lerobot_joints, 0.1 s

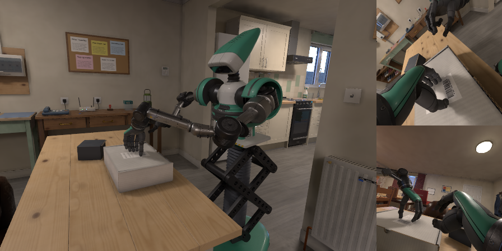R joints 14 80 -40 133 -74 -34 157, 477 -157 957, 66 59 -46, 60 -4 80, 23, tips 15 28 125, 24 65 126, 7 66 125, -10 40 66, -21 40 60. L joints 72 17 -54 70 82 -78 -47, 570 -9 893, 0 -1 -100, -5 100 -1, 48, tips 16 -14 124, 20 -77 125, 4 -77 125, -13 -77 122, -28 -80 109. Torso joints 221. Base. Camera 807 875 1205, -47 -86 -21, -88 48 3
{"right_j1.pos": 14.4, "right_j2.pos": 80.3, "right_j3.pos": -40.3, "right_j4.pos": 132.6, "right_j5.pos": -73.6, "right_j6.pos": -33.9, "right_j7.pos": 157.1, "right_grip.pos": 23, "right_thumb_x.pos": 14.6, "right_thumb_y.pos": 27.9, "right_thumb_z.pos": 124.6, "right_index_x.pos": 24.0, "right_index_y.pos": 65.4, "right_index_z.pos": 125.7, "right_middle_x.pos": 6.6, "right_middle_y.pos": 65.5, "right_middle_z.pos": 125.1, "right_ring_x.pos": -10.2, "right_ring_y.pos": 40.5, "right_ring_z.pos": 66.4, "right_little_x.pos": -21.5, "right_little_y.pos": 39.5, "right_little_z.pos": 59.8, "left_j1.pos": 71.8, "left_j2.pos": 17.1, "left_j3.pos": -53.7, "left_j4.pos": 69.6, "left_j5.pos": 82.3, "left_j6.pos": -78.0, "left_j7.pos": -46.8, "left_grip.pos": 50, "left_thumb_x.pos": 16.0, "left_thumb_y.pos": -13.6, "left_thumb_z.pos": 124.4, "left_index_x.pos": 20.4, "left_index_y.pos": -76.5, "left_index_z.pos": 124.6, "left_middle_x.pos": 4.2, "left_middle_y.pos": -76.7, "left_middle_z.pos": 125.0, "left_ring_x.pos": -12.6, "left_ring_y.pos": -77.5, "left_ring_z.pos": 121.7, "left_little_x.pos": -27.7, "left_little_y.pos": -79.7, "left_little_z.pos": 109.5, "t1.pos": 220.6, "forward.pos": 0.0, "left.pos": 0.0, "turn_left.pos": 0.0}

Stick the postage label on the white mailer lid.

{"right_j1.pos": 14.6, "right_j2.pos": 80.0, "right_j3.pos": -40.3, "right_j4.pos": 132.3, "right_j5.pos": -73.5, "right_j6.pos": -33.5, "right_j7.pos": 157.0, "right_grip.pos": 24, "right_thumb_x.pos": 14.5, "right_thumb_y.pos": 28.0, "right_thumb_z.pos": 124.6, "right_index_x.pos": 24.0, "right_index_y.pos": 65.4, "right_index_z.pos": 125.7, "right_middle_x.pos": 6.6, "right_middle_y.pos": 65.2, "right_middle_z.pos": 125.1, "right_ring_x.pos": -10.3, "right_ring_y.pos": 40.4, "right_ring_z.pos": 65.5, "right_little_x.pos": -21.0, "right_little_y.pos": 39.5, "right_little_z.pos": 59.4, "left_j1.pos": 72.0, "left_j2.pos": 16.3, "left_j3.pos": -53.6, "left_j4.pos": 67.0, "left_j5.pos": 82.4, "left_j6.pos": -77.7, "left_j7.pos": -48.8, "left_grip.pos": 48, "left_thumb_x.pos": 10.1, "left_thumb_y.pos": -16.7, "left_thumb_z.pos": 124.9, "left_index_x.pos": 21.4, "left_index_y.pos": -77.5, "left_index_z.pos": 125.6, "left_middle_x.pos": 4.0, "left_middle_y.pos": -77.6, "left_middle_z.pos": 125.5, "left_ring_x.pos": -12.7, "left_ring_y.pos": -77.6, "left_ring_z.pos": 121.7, "left_little_x.pos": -27.7, "left_little_y.pos": -80.3, "left_little_z.pos": 109.4, "t1.pos": 220.3, "forward.pos": 0.0, "left.pos": 0.0, "turn_left.pos": 0.0}
